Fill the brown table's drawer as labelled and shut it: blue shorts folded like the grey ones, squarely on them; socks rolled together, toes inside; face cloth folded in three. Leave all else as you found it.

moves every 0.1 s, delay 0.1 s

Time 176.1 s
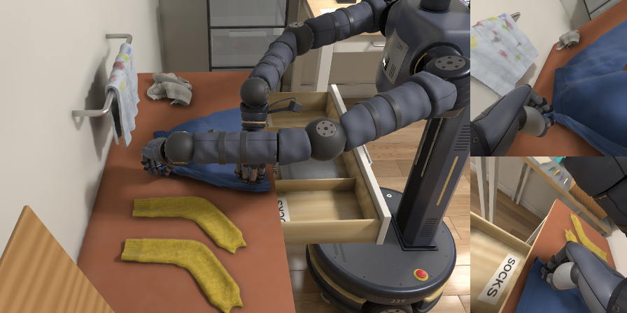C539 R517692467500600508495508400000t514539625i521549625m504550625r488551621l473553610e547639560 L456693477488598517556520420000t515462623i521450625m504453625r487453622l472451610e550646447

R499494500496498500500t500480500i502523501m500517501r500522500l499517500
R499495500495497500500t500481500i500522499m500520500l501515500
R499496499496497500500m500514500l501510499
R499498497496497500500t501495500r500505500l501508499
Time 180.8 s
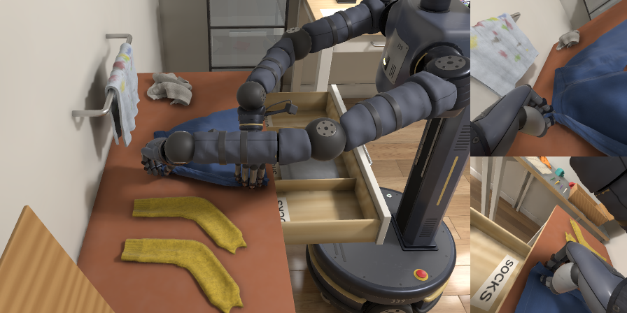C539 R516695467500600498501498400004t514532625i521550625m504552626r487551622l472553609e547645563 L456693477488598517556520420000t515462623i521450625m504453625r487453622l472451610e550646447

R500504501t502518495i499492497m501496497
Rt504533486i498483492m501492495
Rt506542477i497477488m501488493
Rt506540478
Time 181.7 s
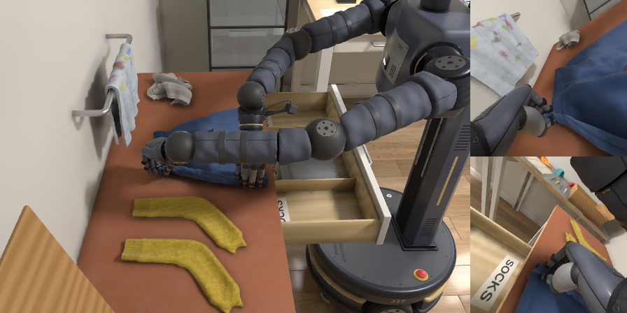C539 R516696467500600498501498400000t514537624i521550626m503550625r487548622l472549609e547645563 L456693477488598517556520420000t515462623i521450625m504453625r487453622l472451610e550646447

R499479506496499500500i496476487e493489515 L500488503e503493493
R500473508495500500500m498487493e491483520 L500485505499499500500e501490495
R500472511494500500500i496475487e492487523 L500484506
R500474515494499500500e494496525 L500486508499498499500
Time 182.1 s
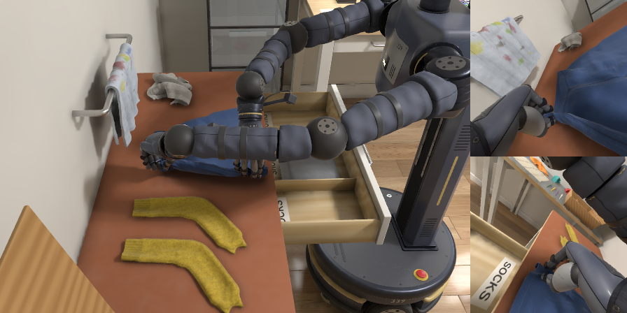C539 R516686469500600491502491400000t515537624i522550626m507550626r487547622l472549609e543640572 L456688479488598516557520420000t515462623i521450625m504453625r487453622l472451610e551642445

R499475519494499499500m498487493e495501527 L500487510
R498476522495500499500 L499486512499499500500
R498479524495500500500 L499488514499499500500
R498481525495499500500m501487493 L500489516499499499500
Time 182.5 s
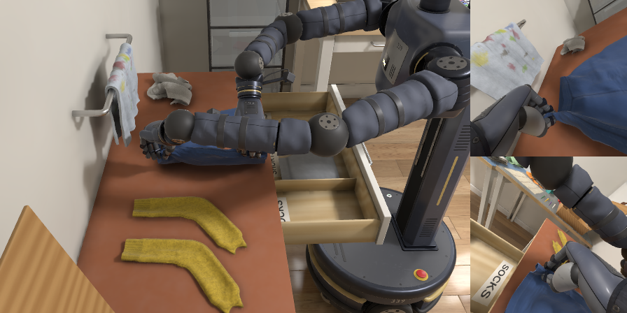C539 R515677476500599484503484401000t514537624i522550626m504549626r487547622l472549609e541640581 L455683482489598515559519421000t515462623i521450625m504453625r487453622l472451610e550640445

R498484527495499499500t506541478 L500490516
R498486528495500499500 L499491516500499500500
R498489529495500500500 L499493516500498500500
R498491530495499500500 L499494517
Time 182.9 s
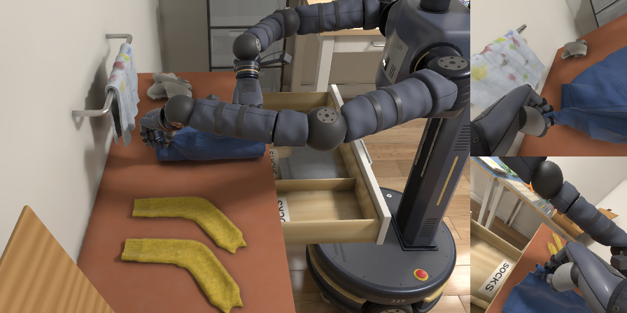C539 R514668489501597475503475403000t514538624i522551626m504549626r487547622l472549609e541642598 L455678490489598514560517422000t515462623i521450625m504453625r487453622l472451610e549638447

R498492531495499499500e505505530 L499494518499499499500
R497494531495500499500e507505531 L499496518
R497497531495500500500 L500497518499499500500
R498500531495499500500 L500499518499499500500
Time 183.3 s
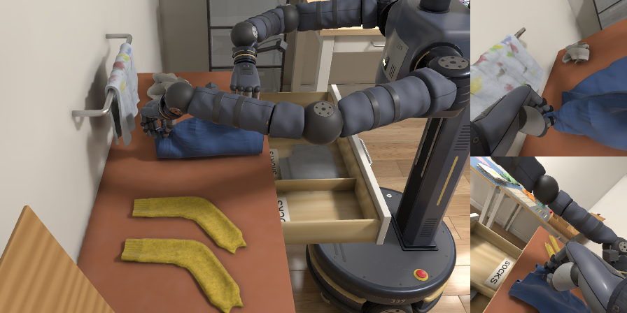C539 R513665501501595468503468405000t514538624i522551626m504549626r487547622l472549609e543644608 L454676496490599513561516423000t515462623i521450625m504453625r487453622l472451610e548637450

R498502531496499499500 L499500517
R498504531496499499500 L499501518500498499500
R497505531495500500500 L499501517
R498508530495500500500 L499502517499499500500
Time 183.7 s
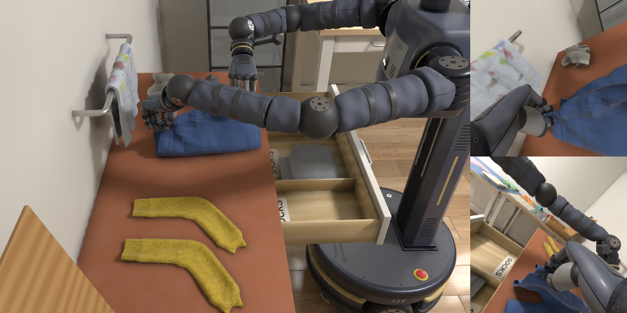C539 R512666514502592462504462408000t514538624i522551626m504549626r487547622l472549609e548649620 L454676504491599512563515424000t515462623i521450625m504453625r487453622l472451610e546636454

R498511530495499500500e515512522 L499504517499499500500e496497510
R498514528495499499500 L499506516499499500500
R498515527494499499500 L499507515499499499500
R498518525494499500500 L500509514499498499500
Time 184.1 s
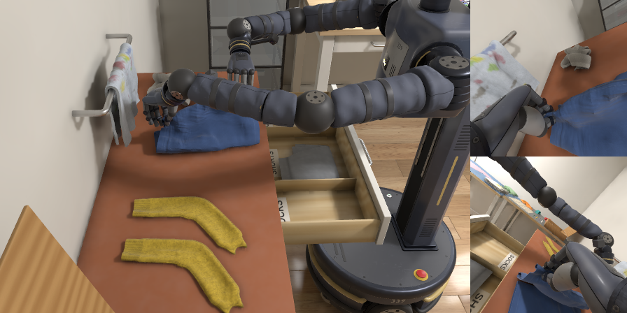C539 R511670527502589454505454411000t514538624i522551626m504549626r487547622l472549609e554655629 L453678512491599510564514425000t515462623i521450625m504453625r487453622l472451610e545635458

R498521524495500500500 L500511514
R498524521495500500500 L500512512500499500500
R499526517494499499500 L499512510500499499500
R499527513494499499500t507540477 L499513507499498499500
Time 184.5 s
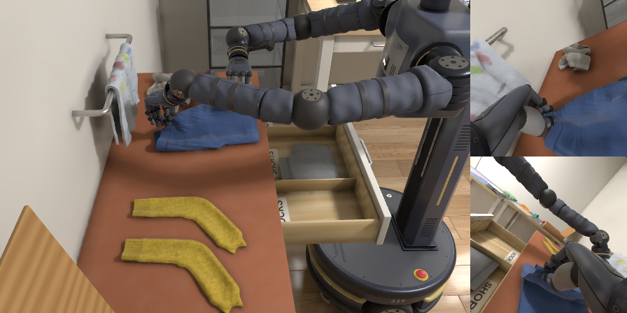C539 R509681538503584446505446416000t514538624i522551626m504549626r487547622l472549609e563666635 L453683518492599509566512426000t515462623i521450625m504453625r487453622l472451610e544638464

R499528509495500500500e511516500 L500514505
R500525506496500500500e508512499 L500512503499499500500
R500517503497500500500 L500508501
R500509501498500500500 L500505501
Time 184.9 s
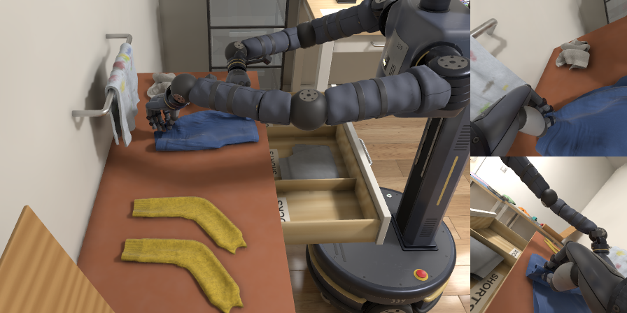C539 R509692541504580440505440420000t514538624i522551626m504549626r487547622l472549609e567671635 L453688520492599508567511427000t515462623i521450625m504453625r487453622l472451610e544640466

R500504500
hold
R500501500
hold
R499499501501499500500
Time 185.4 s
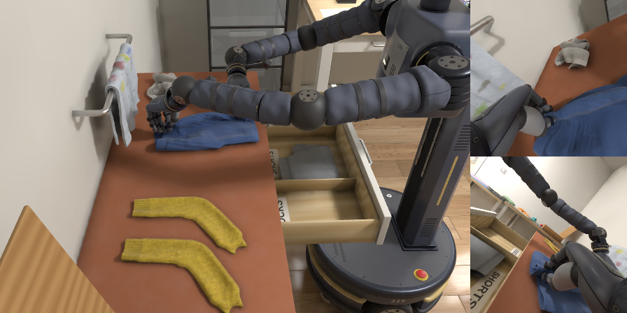C539 R509693542504579439505439421000t514538624i522551626m504549626r487547622l472549609e567672634 L453689520492599508567511427000t515462623i521450625m504453625r487453622l472451610e544640467

R496496503501497500500 L500500500500499500500
R494495504501495500500
R494495504502495500500 L499501500
R494497504502495500500 L499501500500499499500
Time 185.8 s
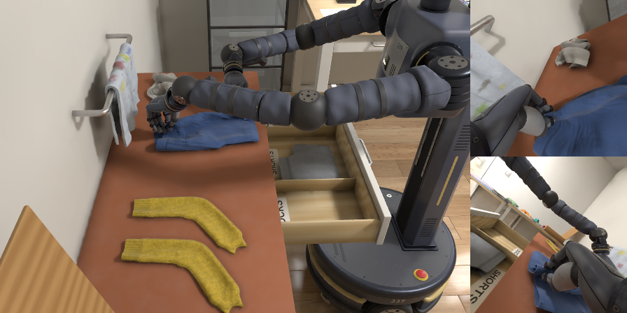C539 R507691543507580441510440420000t514538624i522551626m504549626r487547622l472549609e564670632 L453690520492599508568511428000t515462623i521450625m504453625r487453622l472451610e544640467

R494498505502496500500
R494500505503497500500 L500500501
R494502504503497500500
R495503503502498500500 L499501500
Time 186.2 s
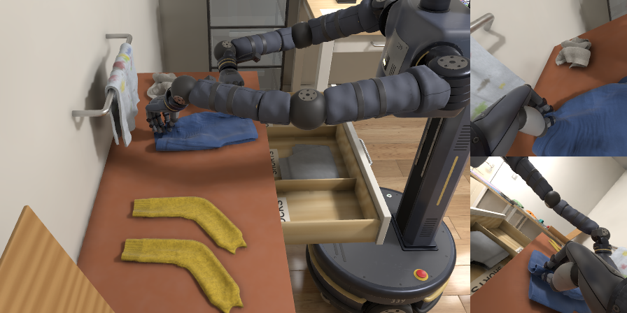C539 R505692545511582444515443419000t514538624i522551626m504549626r487547622l472549609e560668630 L453690520493599508569510428000t515462623i521450625m504453625r487453622l472451610e544640468

hold
L500500500
hold
R500501500
R500500500501500501500t506536481i497478489m501490494r500502500l500502500 Lt505467483i497521489m501508494r500498500l500498500
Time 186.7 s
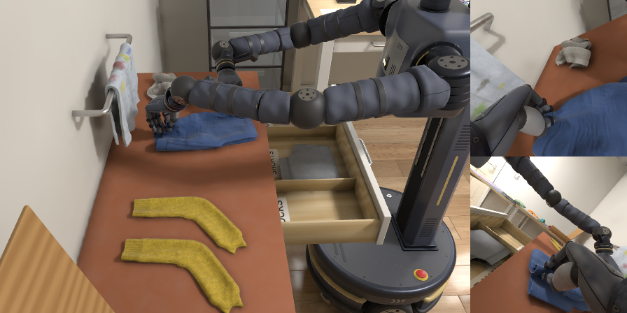C539 R504692546511583445515444419000t514538624i522551626m504549626r487547622l472549609e560667629 L452690520493599508569510428000t515462623i521450625m504453625r487453622l472451610e544640468

R500499499503500501500t503518492i499494497m500502498r499510501l498508501 Lt502484493i499503498m501496498r500489501l499491501
R500497499504500501500t501495499i499512499m501513500r500515500l499518501 L501499499500499500500t500506500i500488500m500483500r500485501l499480501
R500497498505500501500t501485501i499517501m501516500r500517500l500519500 Lt500514502i499482500m500479501r500484500l501483500
R500497498505500501500t501482501i499520500m502516499r501510499 L500499499t500518503i499483499m501481501r501490499l501488499
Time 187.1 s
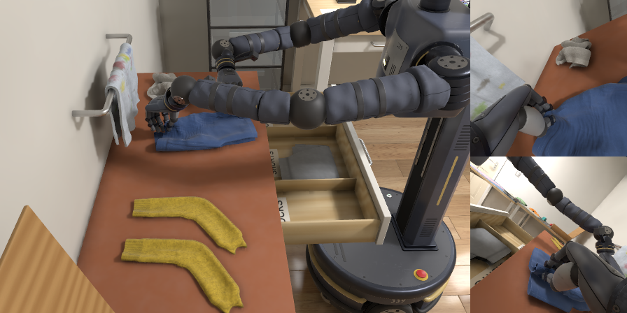C539 R504692546510585449516448416003t515539623i521556625m503557625r487558622l471561610e559666629 L452690520493599508569510429003t515461622i521444626m504444625r487442622l471438611e544640467

R500497499504500501500i500512499m501511499r500509499l501507499 L500499500m501490500r500491499l502494499
R500498500503500501500t500496500i500504499m500505500 L500499500t500504500i500496500m501497500r500494500l500496499
Ri500499499r500504500
Ri500498500
